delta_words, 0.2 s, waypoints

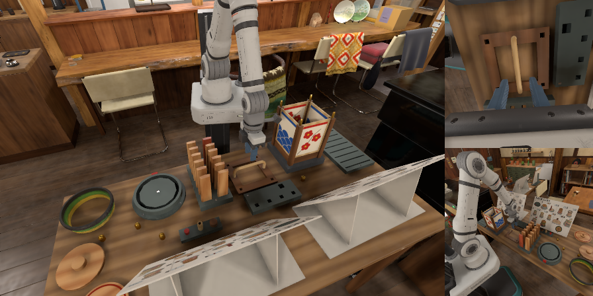R 94 573 604, 0 100 0, 33 0 -94, 36. Base. Camera 693, -1 67 74, 100 2 0

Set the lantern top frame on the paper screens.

R down 11 ccw 2 B500500500
